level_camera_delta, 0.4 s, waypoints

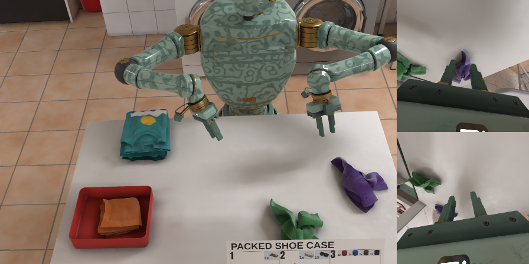R -35 1271 1253, 39 88 -28, -47 45 76, 35. L 364 1335 1307, 15 91 -39, 93 0 37, 33. Base. Camera 1455, -5 71 71, 100 8 0

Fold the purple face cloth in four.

R523502532519534468497 L506522492489489493500 B500500500
